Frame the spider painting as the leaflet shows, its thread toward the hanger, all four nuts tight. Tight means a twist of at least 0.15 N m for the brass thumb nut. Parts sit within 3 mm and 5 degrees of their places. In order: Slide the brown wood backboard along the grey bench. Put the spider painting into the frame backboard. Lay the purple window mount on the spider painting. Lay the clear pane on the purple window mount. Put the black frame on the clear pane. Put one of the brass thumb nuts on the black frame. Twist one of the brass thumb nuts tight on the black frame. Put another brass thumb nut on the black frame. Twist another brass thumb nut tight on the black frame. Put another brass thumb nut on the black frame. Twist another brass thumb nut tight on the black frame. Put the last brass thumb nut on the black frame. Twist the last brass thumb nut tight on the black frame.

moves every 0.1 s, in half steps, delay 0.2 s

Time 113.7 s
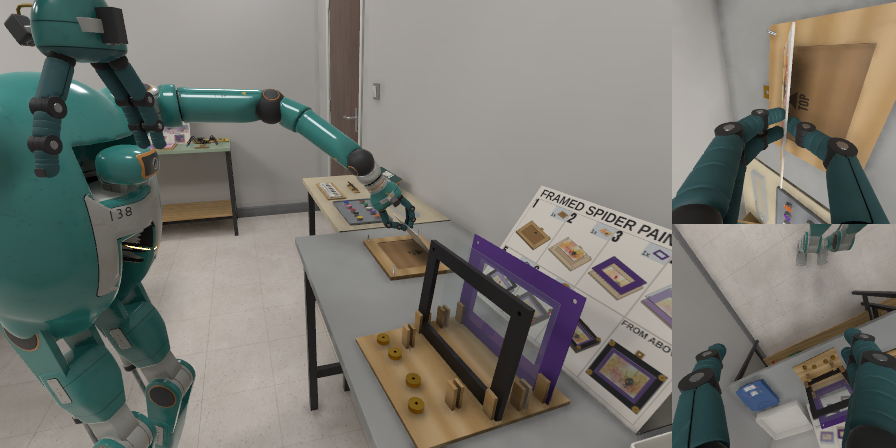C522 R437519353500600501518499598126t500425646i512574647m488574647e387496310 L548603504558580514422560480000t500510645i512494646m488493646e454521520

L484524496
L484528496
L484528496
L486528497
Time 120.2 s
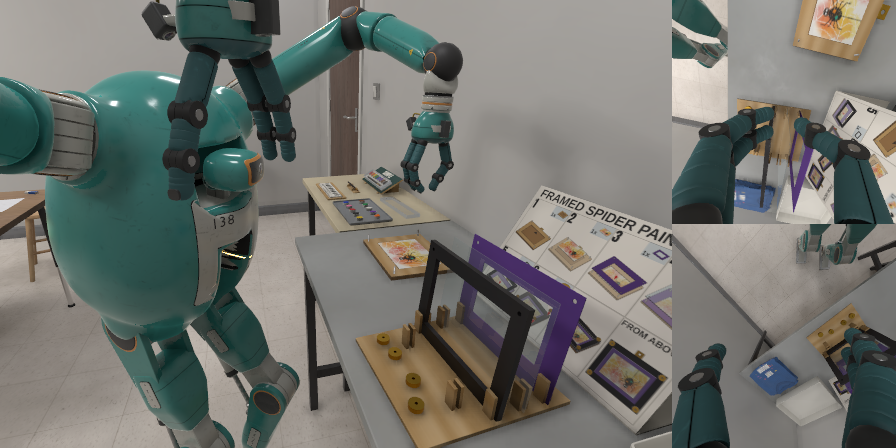C522 R482519333500600500537500593126t500425646i512574647m488574647e423496301 L553554438493600497592507538022t500520645i512481646m488481646e518475499

B532506485
B521504490
B510502495
hold
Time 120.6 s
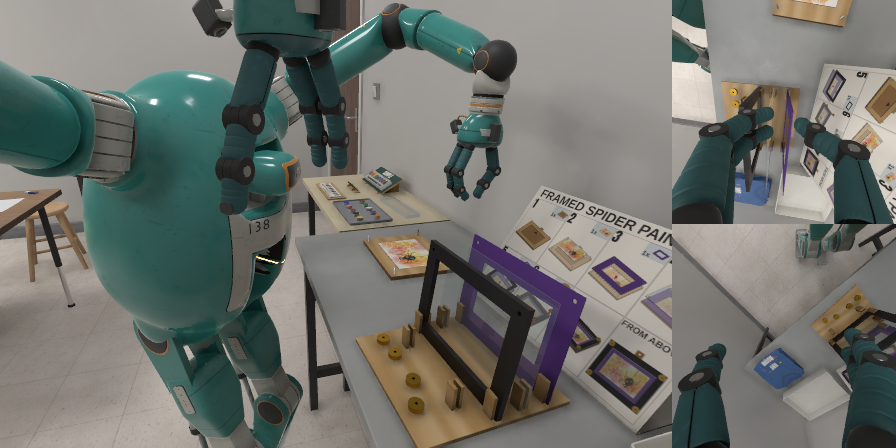C522 R492519326500600501542500591126t500425646i512574647m488574647e432496297 L568554428493600498594508533022t500520645i512481646m488481646e536475491

hold
hold
hold
hold
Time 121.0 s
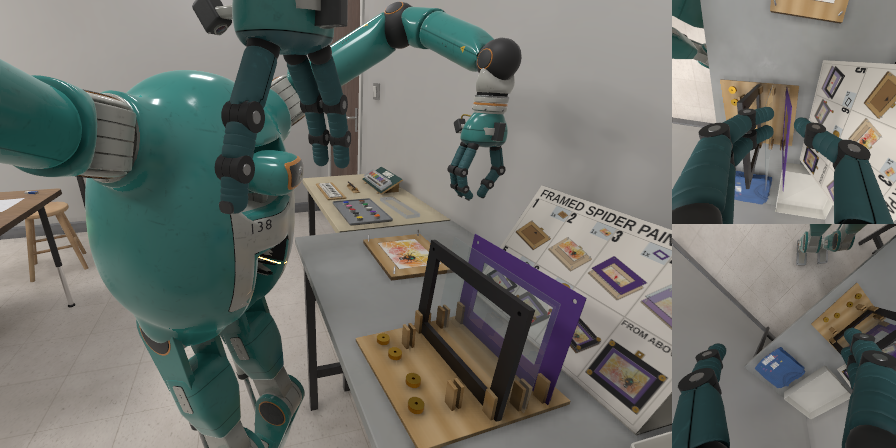C522 R491519326500600500542499591126t500425646i512574647m488574647e432496297 L567554428493600497594507533022t500520645i512481646m488481646e536475491

hold
hold
hold
hold
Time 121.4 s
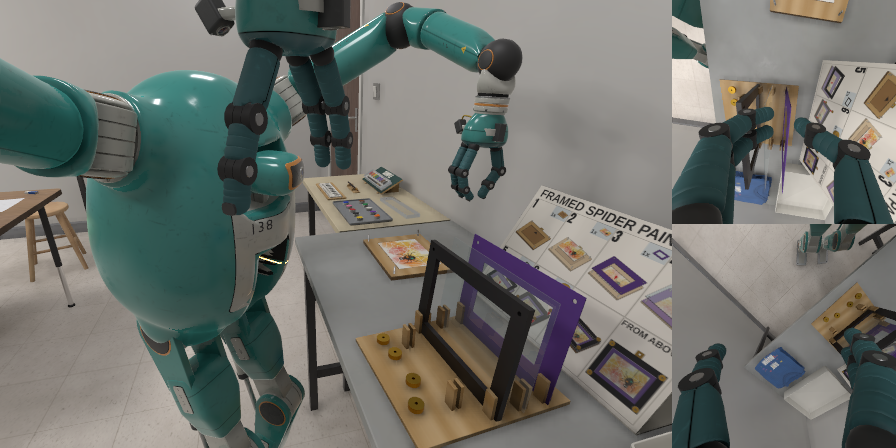C522 R491519326500600500542499591126t500425646i512574647m488574647e432496297 L568554428493600497594507533022t500520645i512481646m488481646e536475491

L506506487
L512512469
L523522442499502503500
L534528421
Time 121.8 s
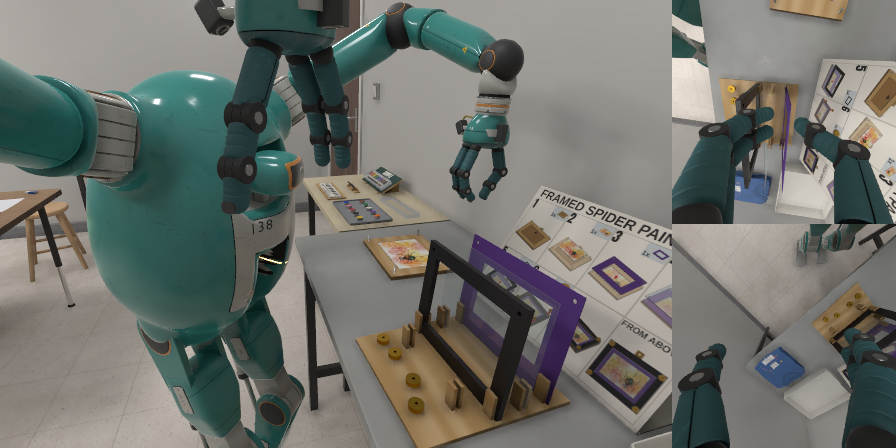C522 R491519326500600500542500591126t500425646i512574647m488574647e432496297 L569555425493600497594507533022t500520645i512481646m488481646e537476488

L540538403499500503500
L542540400499500503500
L534542414
L524538439498502501500
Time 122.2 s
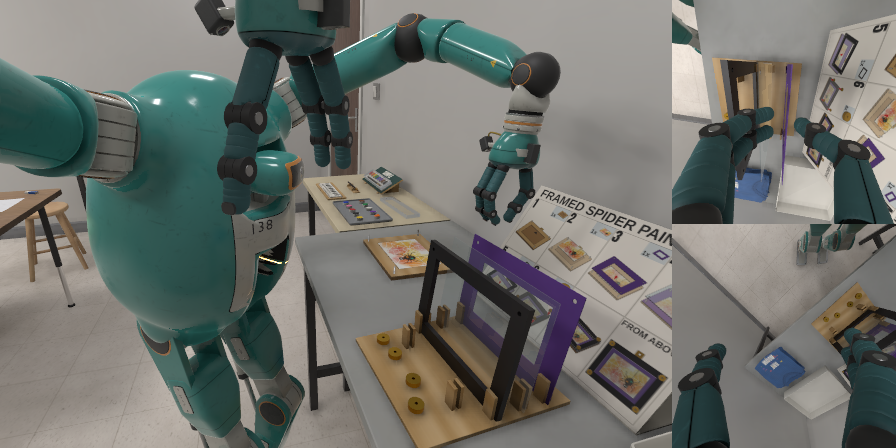C522 R491519326500600500542500591126t500425646i512574647m488574647e432496297 L577562405490599497594510532022t500520645i512481646m488481646e542487466

L513526464
L505518485
L502508496
hold
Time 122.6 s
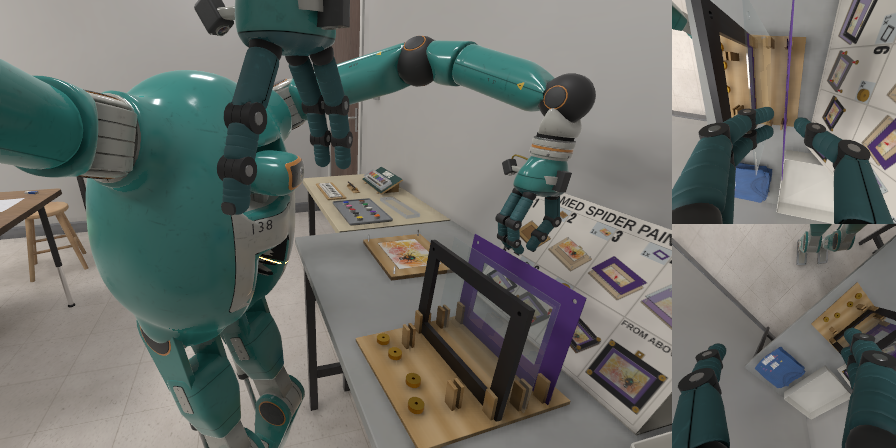C522 R491519326500600500542500591126t500425646i512574647m488574647e432496297 L580568396489599497594511532022t500520645i512481646m488481646e542495456

hold
hold
L500506500
L500512500
L498520501
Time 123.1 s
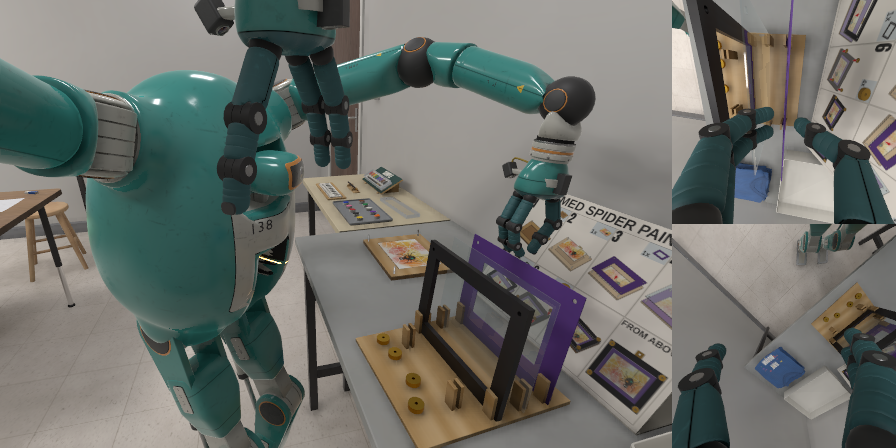C522 R491519326500600500542499591126t500425646i512574647m488574647e432496297 L581569396490599497594511532022t500520645i512481646m488481646e542496456

L500526500
L500530500
L498530501
L498522501
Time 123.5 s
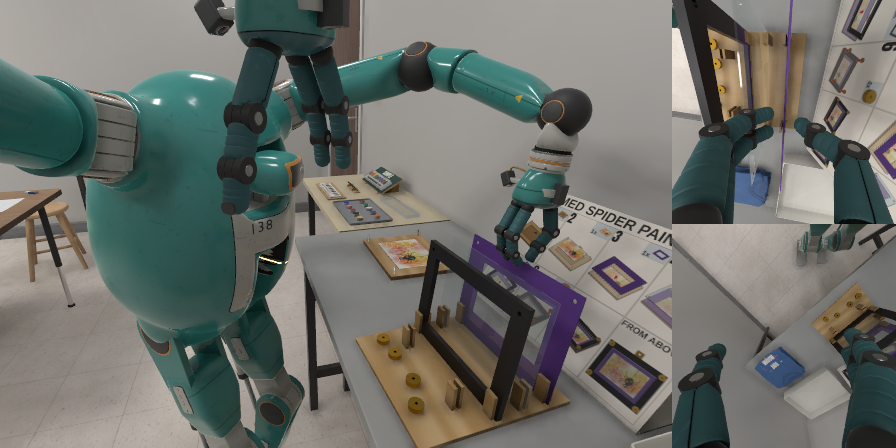C522 R491519326500600500542499591126t500425646i512574647m488574647e432496297 L580575396490599497594511532022t500520645i512481646m488481646e543498455

L499514498
L499508498
hold
hold
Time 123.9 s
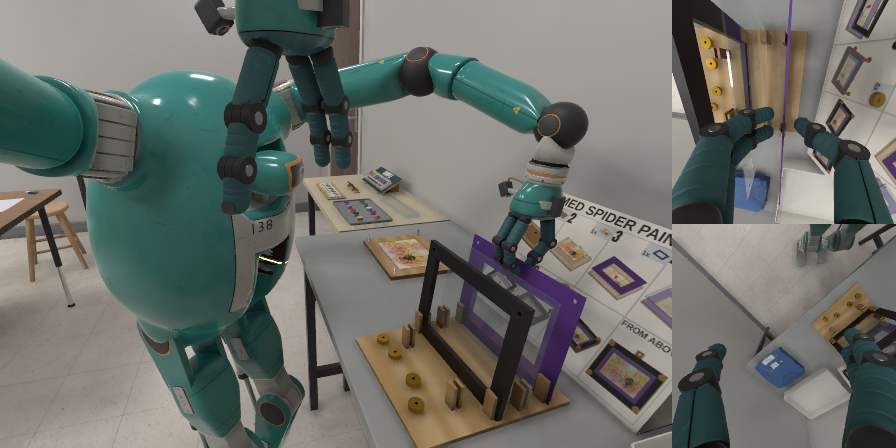C522 R491519326500600500542499591126t500425646i512574647m488574647e432496297 L580578396490599497594511532022t500520645i512481646m488481646e543500455

Lt500496500i500504500m500503500
Lm500504500
Lt500495500i500504500
Lt500495500i500505500m500504500
Lt500496500m500504500
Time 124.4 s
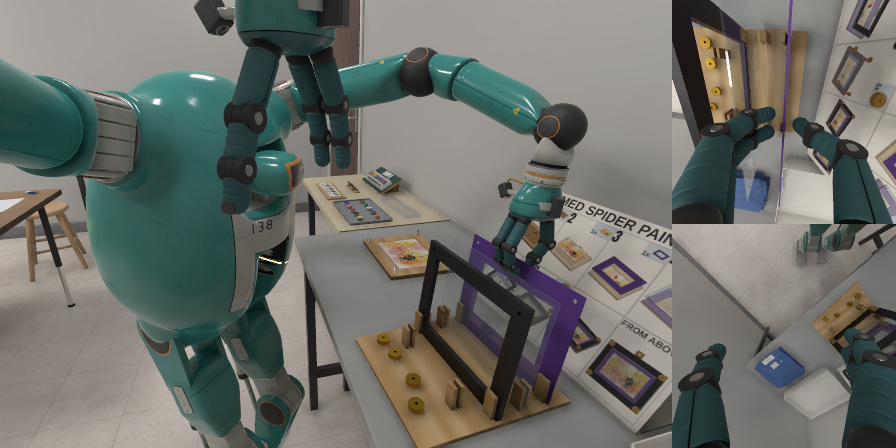C522 R491519326500600500542499591126t500425646i512574647m488574647e432496297 L580578396490599497594511532016t500517645i512484646m488483646e543500455

Lt500495500i500505500m500504500
Lt500496500i500505500m500504500
Lt500496500i500505500m500504500
Lt500495500i500505500m500504500
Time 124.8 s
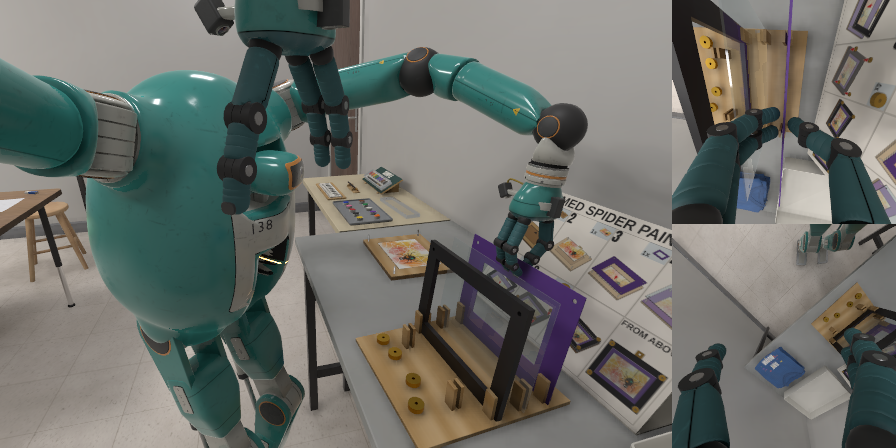C522 R491519326500600500542499591126t500425646i512574647m488574647e432496297 L580578396490599497594511532006t500511645i512489646m488488646e543500455

Li500505500m500504500
Lt500501500i500501500m500504500
Li500500499m500505500
Lt500494498i500505498m500502499
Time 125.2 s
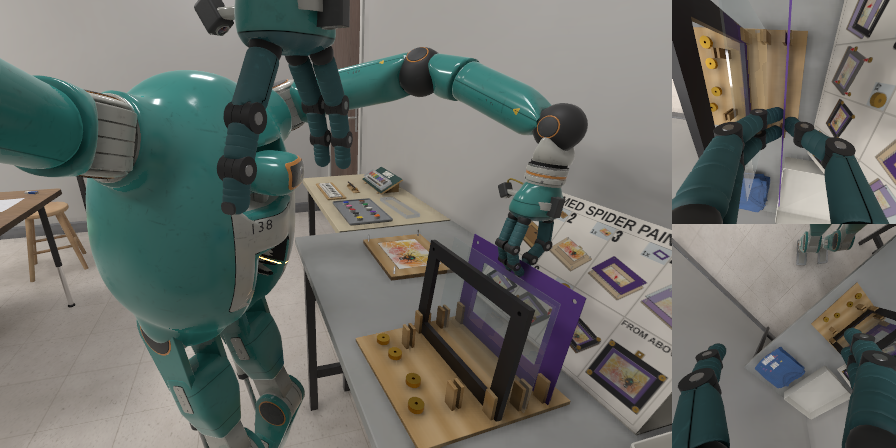C522 R491519326500600500542499591126t500425646i512574647m488574647e432496297 L580578396490599497594511532000t500509646i512492647m488492647e543500455

Lt500488495i500508497m500505497
Lt500485493i500511496m500507496
Li500511495m500508496
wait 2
L500496500
L500490500
L503478501
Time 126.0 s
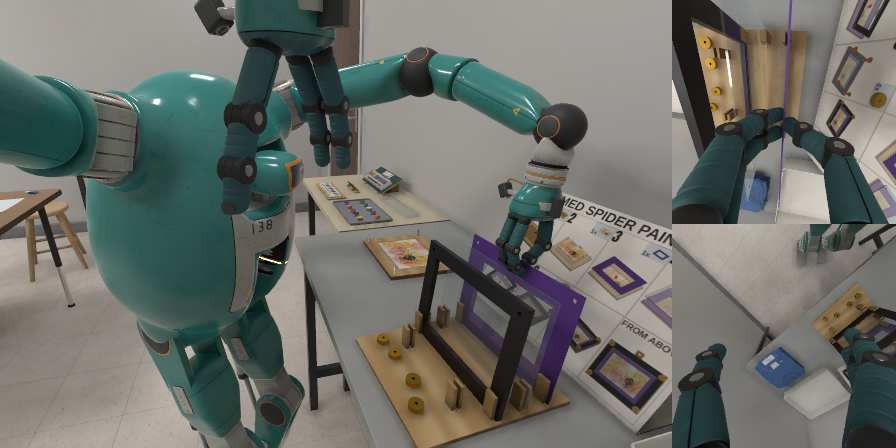C522 R491519326500600500542499591126t500425646i512574647m488574647e432496297 L580578396490599497594511532000t500507645i512493647m488493646e543500455

L503466501502498499500
L505450501
L505438501
L508428502
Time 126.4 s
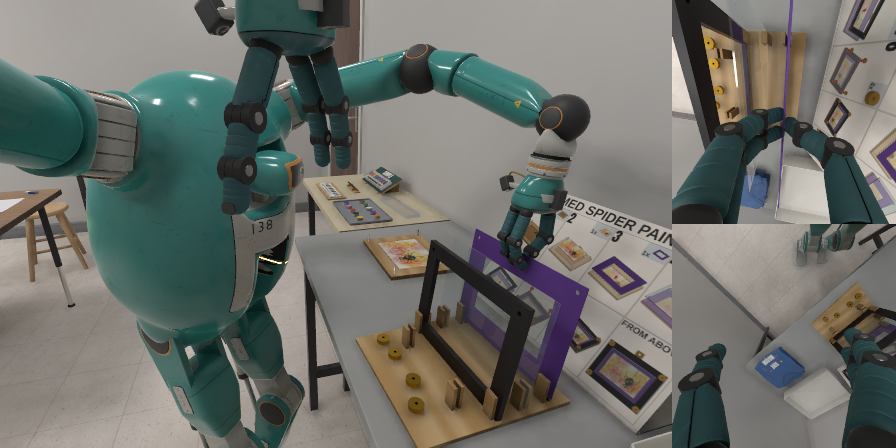C522 R491519326500600500542499591126t500425646i512574647m488574647e432496297 L580573396490599497594510532000t500507645i512493647m488493646e542497455

L507424503
L505424509
L501430518
L493444539e492452540
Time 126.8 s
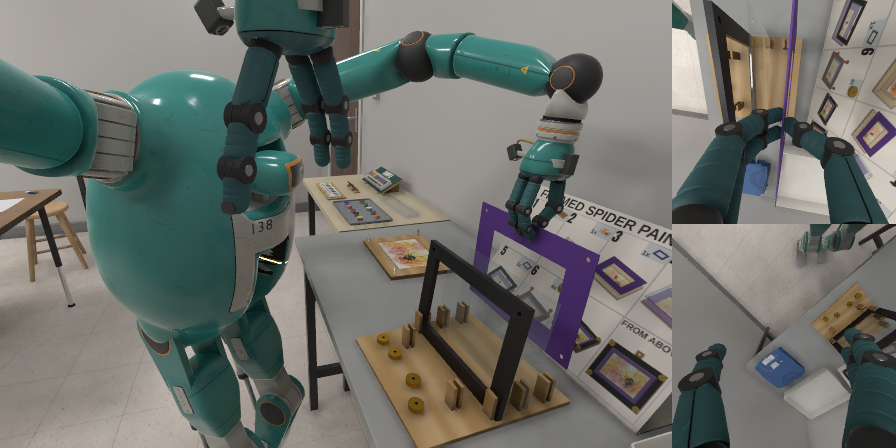C522 R491519326500600500542499591126t500425646i512574647m488574647e432496297 L582557397490599497594510532000t500507645i512493647m488492646e540490456

L484460561
L474474588
L467486607
L462494619500500500500
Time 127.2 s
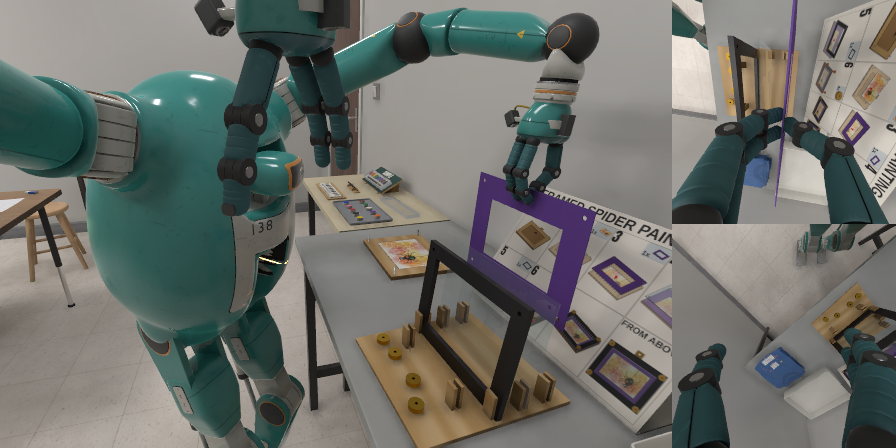C522 R491519326500600501542499591126t500425646i512574647m488574647e432496297 L580546407490599497594510533000t500507645i512493647m488492646e539480470

L462496622
L461496620
L459496621
L461496620
